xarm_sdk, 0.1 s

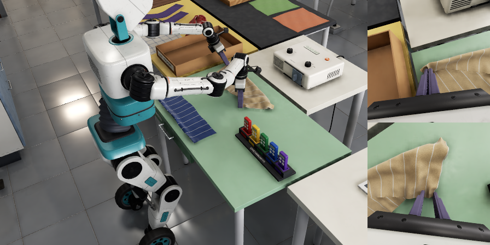R 585 -91 754, 0 0 -100, -60 -80 0, 28. L 713 251 773, 40 -6 -91, -14 -99 0, 2. Base. Camera -290 -1417 1999, 29 70 -65, 89 -45 -9
right.set_servo_cartesian([584.8, -90.6, 753.5, -179.8, -0.2, -36.9])
right.set_gripper_position(185)
left.set_servo_cartesian([712.6, 250.8, 773.2, 179.9, -24.0, -8.1])
left.set_gripper_position(14)
base.move(0.0, 0.0, 0.0)

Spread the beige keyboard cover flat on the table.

right.set_servo_cartesian([586.7, -86.4, 749.5, -179.7, -0.1, -36.9])
right.set_gripper_position(120)
left.set_servo_cartesian([713.3, 250.9, 773.1, 179.9, -24.0, -8.1])
left.set_gripper_position(0)
base.move(0.1, 0.0, 0.0)
